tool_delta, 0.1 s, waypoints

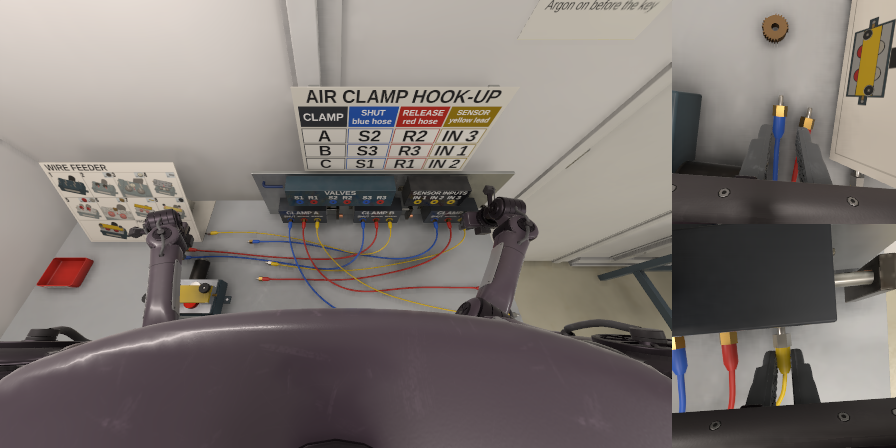R 471 716 397, 1 96 28, 100 0 -1, 12. L -533 727 305, -31 95 -1, -5 0 100, 23. Base. Head 0 60. Camera 778, 0 87 50, 100 0 0

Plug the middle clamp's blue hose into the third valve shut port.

R514500502501501501488 L500501500500500500500 B500500500 E499499
